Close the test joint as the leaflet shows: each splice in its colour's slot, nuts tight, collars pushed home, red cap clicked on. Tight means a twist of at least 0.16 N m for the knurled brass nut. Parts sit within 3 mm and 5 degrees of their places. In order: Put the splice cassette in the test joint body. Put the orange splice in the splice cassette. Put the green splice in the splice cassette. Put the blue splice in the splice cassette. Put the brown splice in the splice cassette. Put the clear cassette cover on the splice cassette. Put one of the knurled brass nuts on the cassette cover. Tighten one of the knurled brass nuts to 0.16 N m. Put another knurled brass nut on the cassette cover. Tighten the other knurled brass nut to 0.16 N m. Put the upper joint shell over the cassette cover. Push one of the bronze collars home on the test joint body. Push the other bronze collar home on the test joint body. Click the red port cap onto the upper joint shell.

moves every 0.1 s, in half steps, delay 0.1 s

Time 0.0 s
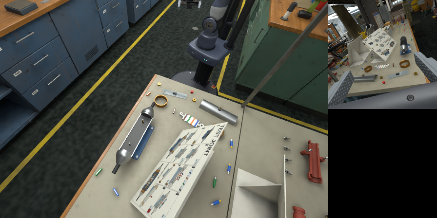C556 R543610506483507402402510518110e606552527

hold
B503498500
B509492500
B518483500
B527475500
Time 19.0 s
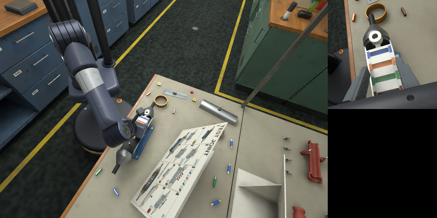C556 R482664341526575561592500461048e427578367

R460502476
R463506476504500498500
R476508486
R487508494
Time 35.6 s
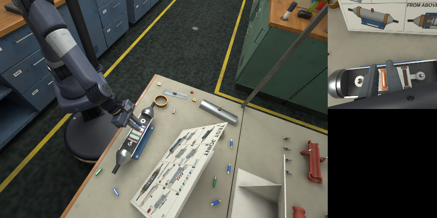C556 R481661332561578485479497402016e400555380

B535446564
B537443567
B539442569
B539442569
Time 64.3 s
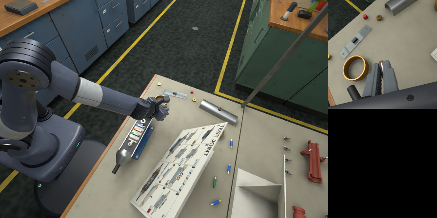C556 R510665361556569546558508419007e416564322

R459480455502536502500
R459482455502536500500
R456486453500538500500
R454488453500538500500
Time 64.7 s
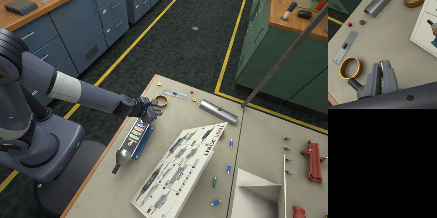C556 R501661352566569530533509406007e405558321

R454490451500536500500
R452496450500536502500
R450502450498536502500
R450506452498536504500
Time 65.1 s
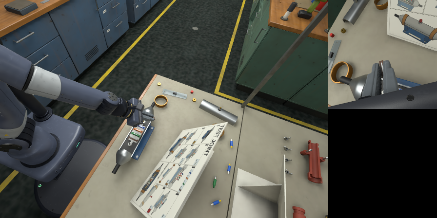C556 R491660341571569511506509401007e395555320

R450512452496536504500
R450516452496536506500
R452522452494536508500
R457524455492534508500
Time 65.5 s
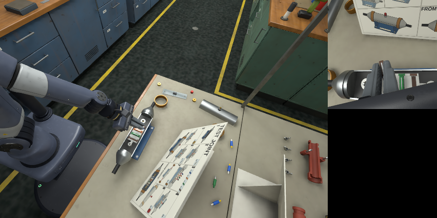C556 R480662331569572490479506403007e391553320

R465524465492528508500
R475520475494520506500
R486514486
hold
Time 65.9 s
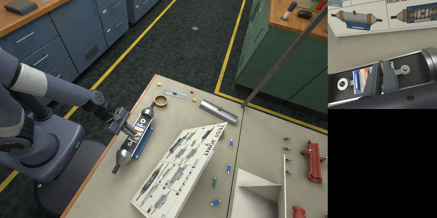C556 R474667324562574474461500408007e393554322

R498500498500502500500
hold
hold
R500504498498500496500
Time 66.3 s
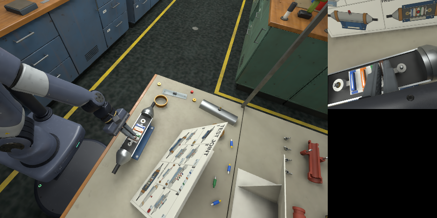C556 R473667324562574473460500408007e393554322

R500508496496498492500
R498510496496498490500
R498512496496500490500
R498514498
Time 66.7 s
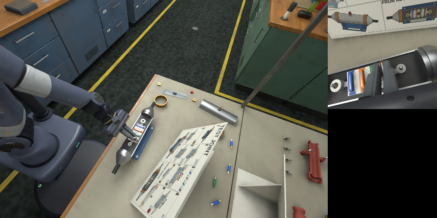C556 R473669323566570472461500408007e396555324

R498512500500500496500
R498510498
R498506498
R494502500
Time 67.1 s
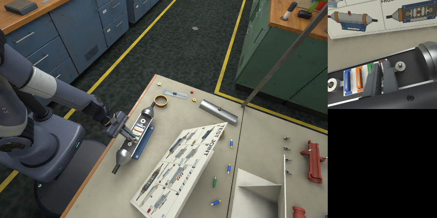C556 R473672323568568471461500408007e399556325

R490500502
R494502500500500506500
R496504498504500512500
R500506498506500514500
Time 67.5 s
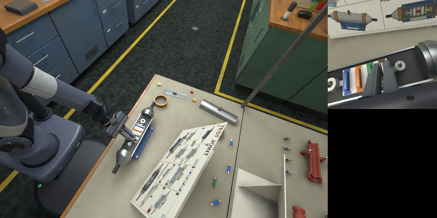C556 R473672323566569471460499408007e398556325

R502506498506498512500
hold
R500502498502500502500
hold
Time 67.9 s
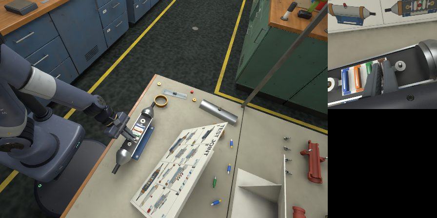C556 R473673323562574474461500408007e398556324

hold
R500502498500500500509
hold
hold
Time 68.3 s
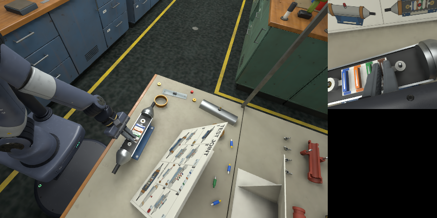C556 R473673323562574474461500408013e398556324

hold
hold
hold
R500478498
R504456504502496500500
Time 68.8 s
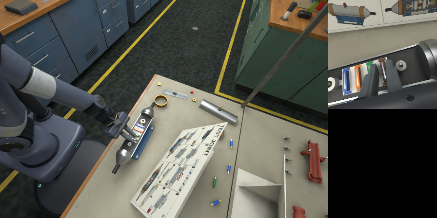C556 R473672323561574474461500408016e396555323

R517448525506484494500
R532456545508474490500
R542468559510466490500
R546478567510464492500
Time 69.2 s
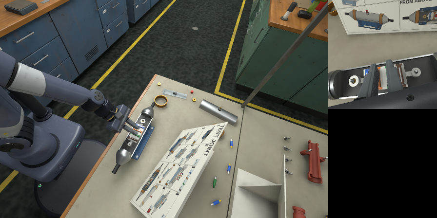C556 R479662332569572489478507403016e390553321

R546486571508462494500
R546492575506462496526
R544498573504462498500
R546500573504460498500
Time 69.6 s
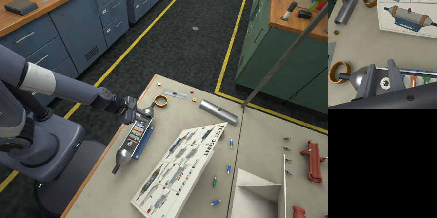C556 R489661348571570512505511401030e397555323

R546502573504460498500
R546506573504462498500
R544508573504462500500
R542508571502460500500
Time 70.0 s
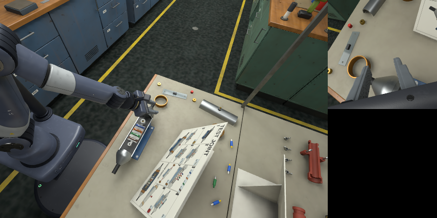C556 R500663364565569533534514407042e408560326

R542512569502460500500
R542514567502462498500
R542516567500462498500
R540518567498460498500
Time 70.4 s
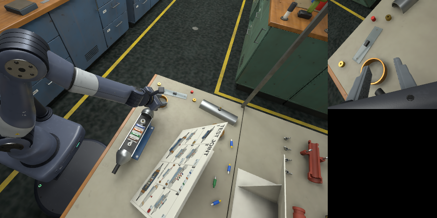C556 R509666380552568551559513421042e420568330

R538520565498462498500
R538522563498462496500
R536524561498462494500
R536526561496462494500
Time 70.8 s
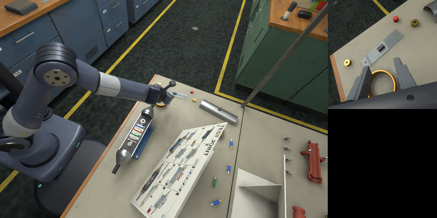C556 R517671394537569562580510441042e432580335

R534528557496464494500
R532528553494466494500
R527528545494470492500
R525528541494472492500
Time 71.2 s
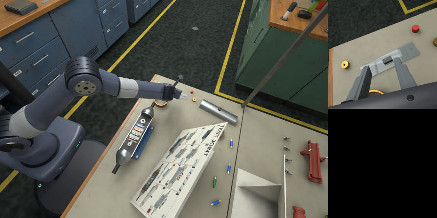C556 R525678406524570567593504463042e442595340

R521524533496478492500
R515518524496484494500
R506508512
hold
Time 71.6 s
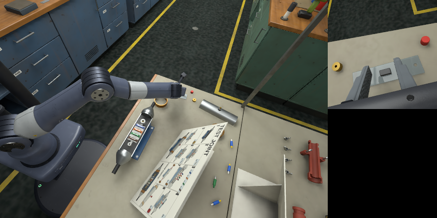C556 R528682412517572567597500475042e447605343

hold
hold
R496522504
R496544508
R496546506
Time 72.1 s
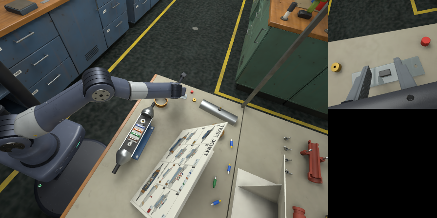C556 R528686412518572567597500475042e447608344

R498530500
R498516498
hold
hold
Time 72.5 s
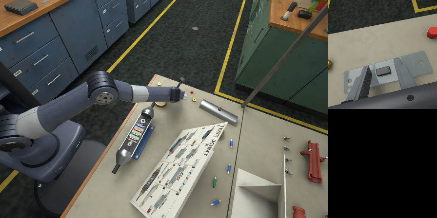C556 R528692413518572567597500475042e448610345

R498498500500500500479
hold
hold
hold
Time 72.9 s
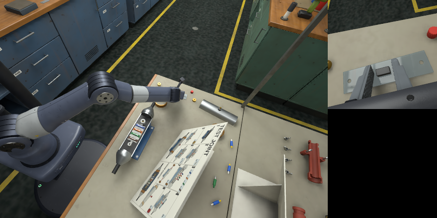C556 R528692413518572567597500475025e448611345

R498496498
R498490498
R498480498500500500497
R498466498
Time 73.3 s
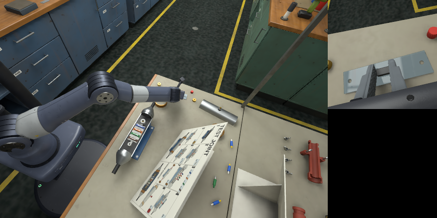C556 R528691413518572567597500475024e448609344

R498458498
R498460500
R496470500
R498480500
